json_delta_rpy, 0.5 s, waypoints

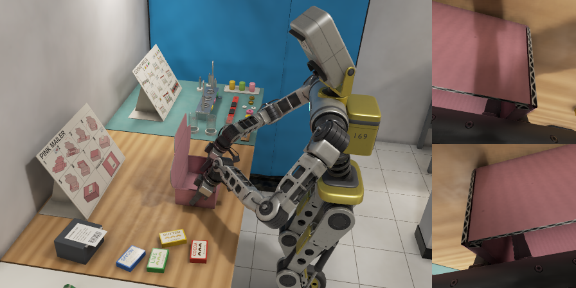R 508 -61 33, 53 1 -85, -2 100 0, 22. L 506 162 27, 52 1 -85, -1 100 0, 10. Base. Camera 235 1461 1099, 12 -84 -52, -99 -16 3

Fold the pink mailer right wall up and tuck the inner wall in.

{"right": {"position": {"x": 0.6, "y": -6.9, "z": -0.5}, "rotation": {"roll": -3.2, "pitch": 0.0, "yaw": 0.0}, "grip": 0.01}, "left": {"position": {"x": -0.6, "y": -0.8, "z": -7.4}, "rotation": {"roll": 0.0, "pitch": -0.3, "yaw": -0.2}, "grip": 0.08}}
